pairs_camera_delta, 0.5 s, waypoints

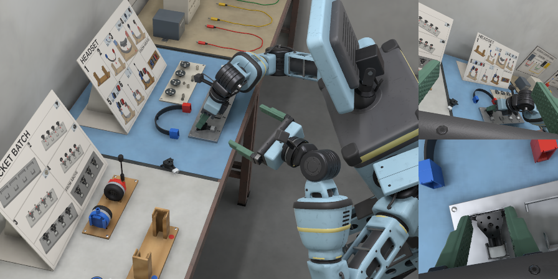R -25 -63 2065, -43 61 66, 27 -61 74, 40. L 97 -30 1497, -72 -42 55, 64 -71 29, 110. Base. Camera 1350, 3 -75 -66

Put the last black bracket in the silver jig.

R: position x=-43 y=+45 z=-88 rotation rx=+0.0 ry=+13.4 rz=+11.5 grip=+7 | L: position x=+0 y=+0 z=+0 | base forward=-1 left=+0 turn_left=+0.0
